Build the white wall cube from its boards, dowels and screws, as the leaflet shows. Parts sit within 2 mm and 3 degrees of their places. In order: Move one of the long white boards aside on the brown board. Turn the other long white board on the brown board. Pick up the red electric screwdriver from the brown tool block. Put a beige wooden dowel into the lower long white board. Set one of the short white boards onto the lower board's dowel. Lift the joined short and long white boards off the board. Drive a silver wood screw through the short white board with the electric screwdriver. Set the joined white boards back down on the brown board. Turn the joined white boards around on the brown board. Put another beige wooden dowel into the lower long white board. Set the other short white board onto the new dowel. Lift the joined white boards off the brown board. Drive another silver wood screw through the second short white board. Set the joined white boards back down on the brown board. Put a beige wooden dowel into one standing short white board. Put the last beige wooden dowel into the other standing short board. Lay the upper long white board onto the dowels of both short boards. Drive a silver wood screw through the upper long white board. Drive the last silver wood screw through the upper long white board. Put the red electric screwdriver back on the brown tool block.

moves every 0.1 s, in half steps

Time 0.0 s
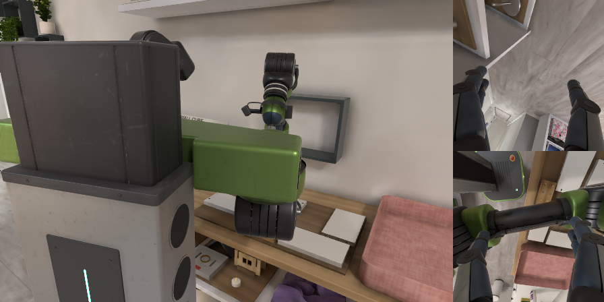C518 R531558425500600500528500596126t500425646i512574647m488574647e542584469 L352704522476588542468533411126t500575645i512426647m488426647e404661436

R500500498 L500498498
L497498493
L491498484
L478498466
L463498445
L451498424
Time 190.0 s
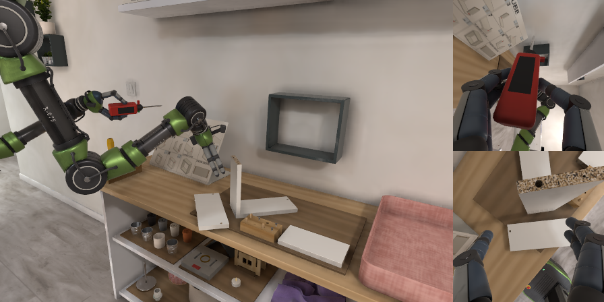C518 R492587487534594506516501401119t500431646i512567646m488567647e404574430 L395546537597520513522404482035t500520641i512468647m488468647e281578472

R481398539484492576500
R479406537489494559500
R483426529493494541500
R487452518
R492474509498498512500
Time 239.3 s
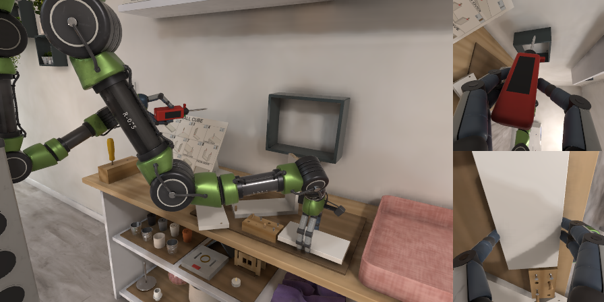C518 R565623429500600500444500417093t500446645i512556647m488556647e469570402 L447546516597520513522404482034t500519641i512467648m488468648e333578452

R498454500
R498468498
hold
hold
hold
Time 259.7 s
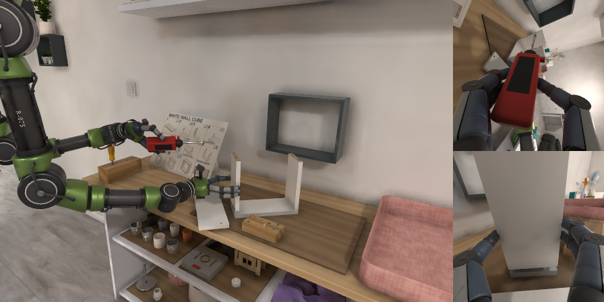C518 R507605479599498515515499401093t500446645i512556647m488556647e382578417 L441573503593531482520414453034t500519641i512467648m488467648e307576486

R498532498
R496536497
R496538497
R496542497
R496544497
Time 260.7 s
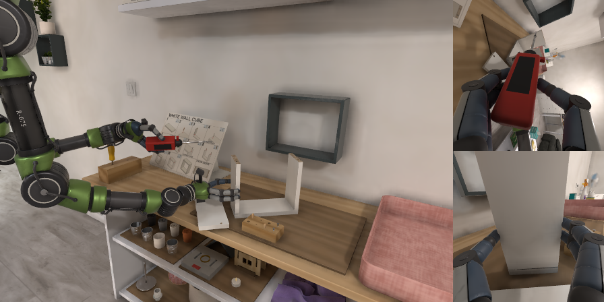C518 R507607479599496515515499401093t500447645i512557647m488557647e384578418 L440573503593531482519414453034t500519641i512467648m488467648e307576487

hold
hold
R497534495
R497528495
R497518495
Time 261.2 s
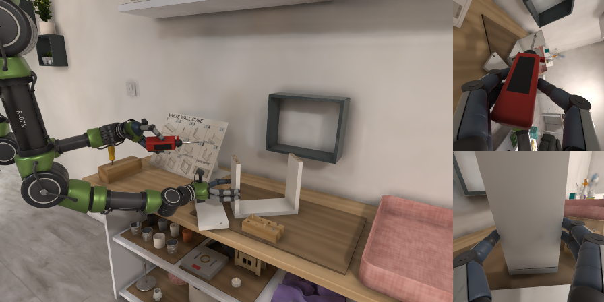C518 R507607479599496515515499401093t500447645i512557647m488557647e384578418 L440573503593531482519414453034t500519641i512467648m488467648e307576487

R497508495
R496502497
R496500497
R496500497
hold
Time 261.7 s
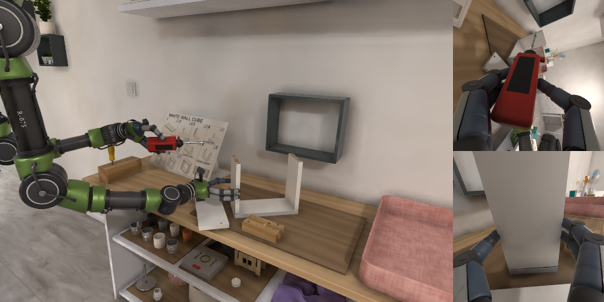C518 R507607479599499515515500401093t500446645i512557647m488557647e382578417 L441573504593531482520414453034t500519641i512467648m488467648e307576487

hold
hold
hold
hold
hold
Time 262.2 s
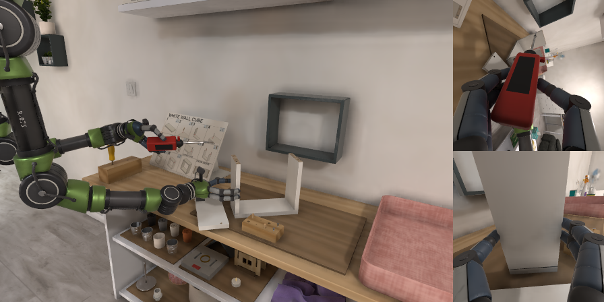C518 R507607479599499515515500401093t500446645i512557647m488557647e382578417 L441573504593531482520414453034t500519641i512467648m488467648e307576486

R500494500499500506500
R504482501498500510500
R510462502497500518500
R516444503496500524500
R510432502495500530500
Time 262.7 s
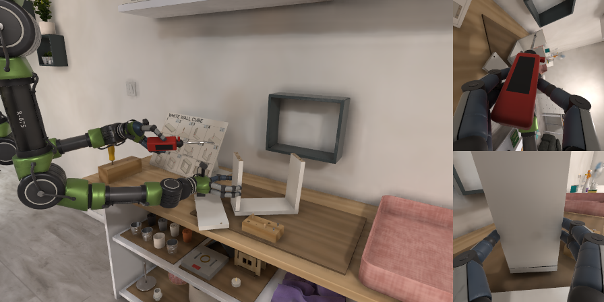C518 R509603480599507516516500401093t500446645i512557647m488556647e381578417 L442573504593531482520414453034t500519641i512467648m488467648e307576486

R496428497494500533500
R475428491494500535500
R451430487493502537500
R432436484494502535500
R418440481494504535500
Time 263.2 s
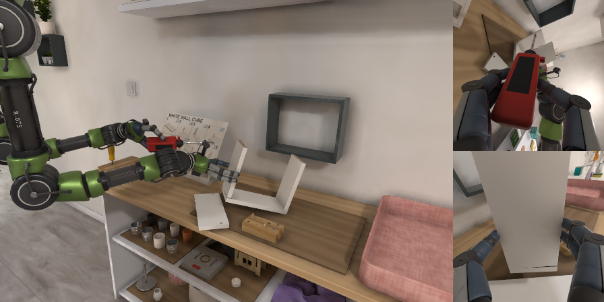C518 R504590479594531516516500401093t500446645i512557647m488556647e377578415 L441573504593531482520414453034t500519641i512467648m488467648e307576486

R412444480494502533500
R412444482494502533500
R419444486494500535500
R437444489493500539500
R463446493493500541500
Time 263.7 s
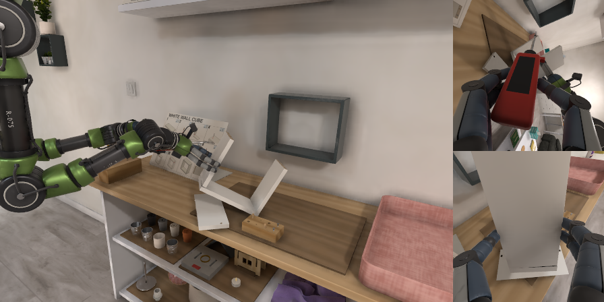C518 R488580476584553513515500401093t500446645i512557647m488556647e372578412 L441573504593531482520414453034t500519641i512467648m488467648e307576486

R498448500492500543500
R531452506492500543500
R559456511492500545500
R577460512492500545500
R587466514490500545500
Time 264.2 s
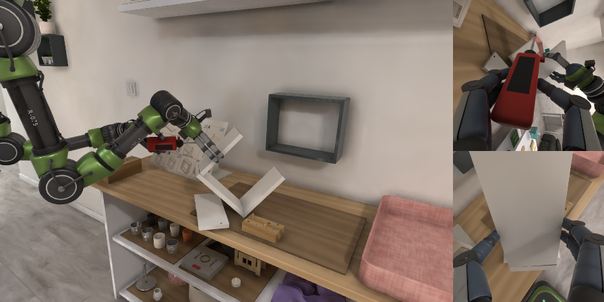C518 R493572477564576510515500401093t500446645i512557647m488556647e395577423 L441573504593531482520414453034t500519641i512467648m488467648e307576486

R591470514492500543500
R593478515492500543500
R595484515492498543500
R597492515492498545500
R597498515492498545500
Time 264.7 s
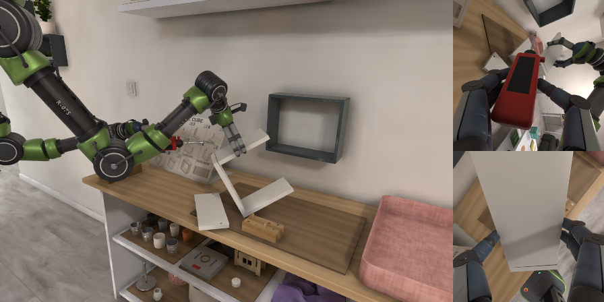C518 R512568479539592505515499401093t500447645i512557646m488557647e426564433 L441573503593531482520414453034t500519641i512467648m488467648e307576486

R594506517492500545500
R593514517494500544500
R589520516495500542500
R579522514495500538500
R559520509497500530500
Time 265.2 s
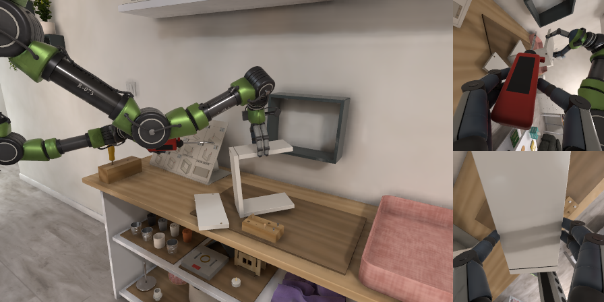C518 R530571483509600500516498401093t500446645i512556646m488556647e450541439 L442573504593531482520414453034t500519641i512467648m488467648e307576486

R540506505499500518500
R518496501
hold
hold
hold
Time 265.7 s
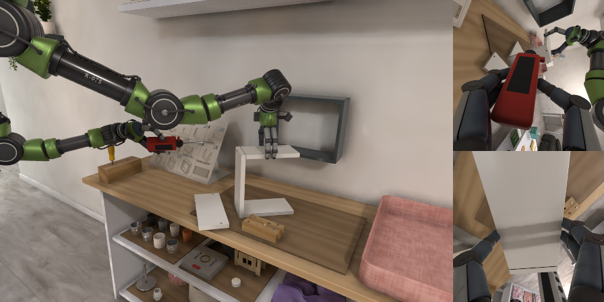C518 R536573483501600499516499401093t500446645i512556646m488556647e456531440 L441573504593531482520414453034t500519641i512467648m488467648e307576486

hold
hold
hold
L503496482
L509496461
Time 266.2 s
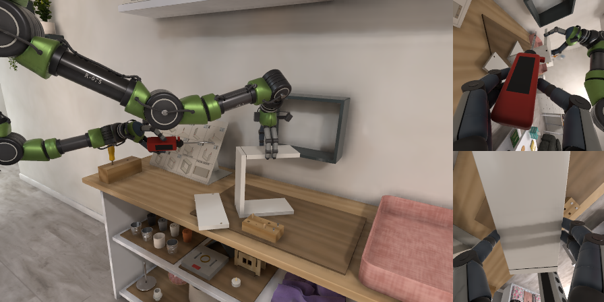C518 R536573483501600499516499401093t500446645i512556646m488556647e456531440 L442573503593531482520414453034t500519641i512467648m488467648e307576486

L524496425
L535496395
L545496374
L551494373
L554494400500498500500
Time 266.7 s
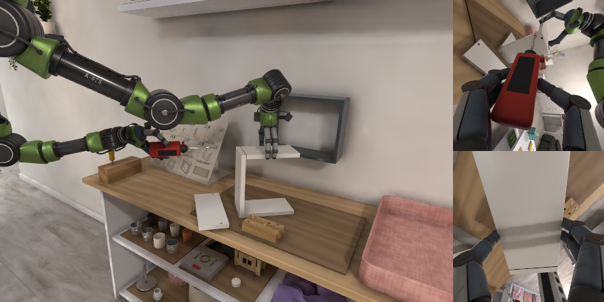C518 R536573483501600499516499401093t500446645i512556646m488556647e456531440 L449573484593531482520414453034t500519641i512467648m488467648e309575483

L557494433
L549496466
L537496486
L521498498
L508496499
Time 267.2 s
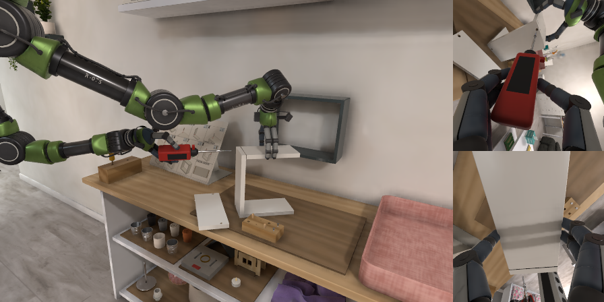C518 R536573484501600499516499401093t500446645i512556646m488556647e456531440 L459573476593531483520414453034t500519641i512467648m488467648e317573482

hold
hold
hold
hold
hold
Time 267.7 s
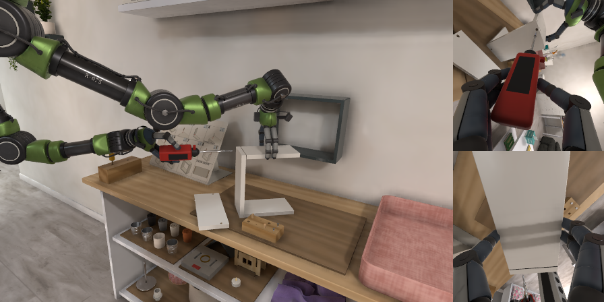C518 R536573483501600499516499401093t500446645i512556646m488556647e456531440 L459573476593532483520414453034t500519641i512467648m488467648e318573482

hold
hold
hold
hold
hold
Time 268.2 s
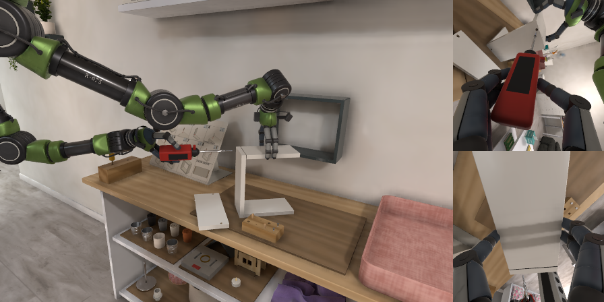C518 R536573483501600499516499401093t500446645i512556646m488556647e456531440 L459573476593531483520414453034t500519641i512467648m488467648e318573482

hold
hold
hold
hold
hold
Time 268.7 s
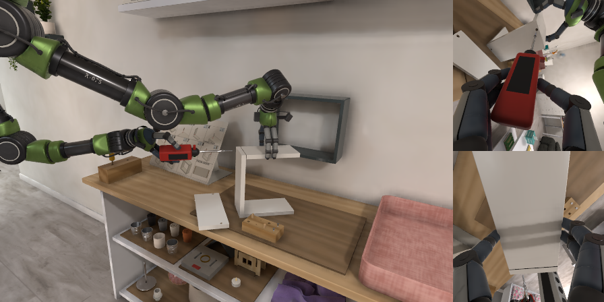C518 R536573483501600499516499401093t500446645i512556646m488556647e456531440 L459573476593531483520414453034t500519641i512467648m488467648e318573482

L500496500
L506496501
L512494502
L516494503
L516494503
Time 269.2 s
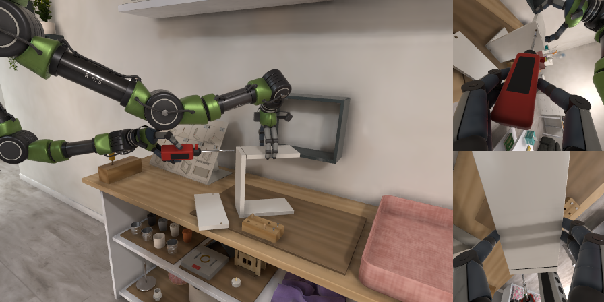C518 R536573483501600499516499401093t500446645i512556646m488556647e456531440 L461572476593531483520414453034t500519641i512467648m488467648e319572482

L514496502
L512496502
L510498502
L510498502
L510498502
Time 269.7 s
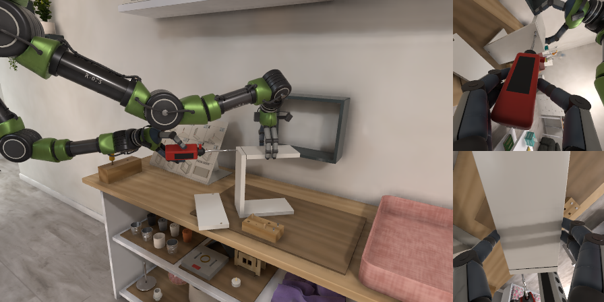C518 R536573483501600499516499401093t500446645i512556646m488556647e456531440 L464572477593531483520414453034t500519641i512467648m488467648e323571482

L512498502
L512496502
L510496502
L508498501
L504498501
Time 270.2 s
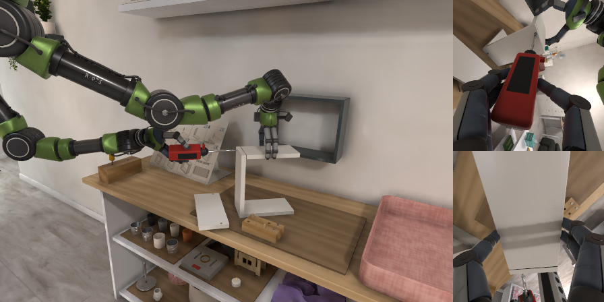C518 R536573483501600499516499401093t500446645i512556646m488556647e456531440 L467573477593531483520414453034t500519641i512467648m488467648e325570483

L504496501
L502496500
L502496500
L502496500
hold
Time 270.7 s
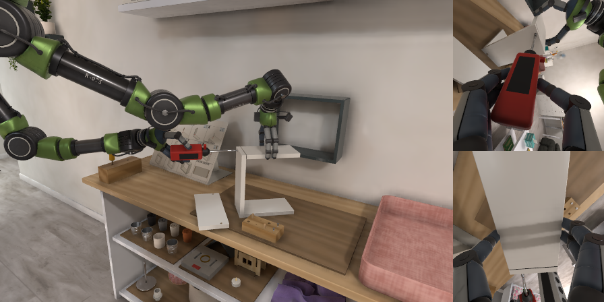C518 R536573484501600499516499401093t500446645i512557646m488556647e456531440 L468573477593532483520414453034t500519640i512467648m488467648e326569483

L502496500
hold
hold
hold
hold
